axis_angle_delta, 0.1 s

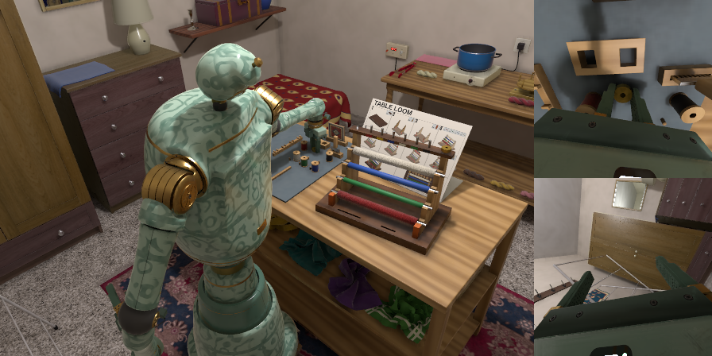R -229 -271 786, -80 45 40, -14 52 -85, 110. L 44 737 802, 0 0 -100, 83 -56 0, 27. Base. Camera 627 -808 1767, -40 73 -56, 90 44 -7

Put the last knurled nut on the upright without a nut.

right position: 0.0 0.0 0.0
left position: 0.0 0.0 0.5; gripper: 0.1
base: 0.0 0.0 0.0
